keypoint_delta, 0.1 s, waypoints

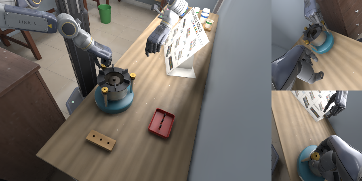R -105 482 535, -1 100 0, 96 1 26, 10, tips 15 29 124, 17 65 125, 7 45 63, -10 43 56, -22 42 51. L 125 458 637, 0 100 0, 66 0 75, 21, tips 15 -22 125, 15 -72 125, 7 -43 74, -10 -40 66, -21 -39 60. Base. Camera 649, 8 77 63, 100 -10 0

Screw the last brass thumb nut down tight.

R501499499508500507489500495t503519494i502479493m500500500r499499501l501499501 L499500500499500496504500503t500500500i500500500m500500500r500500500l499499500 B500500500
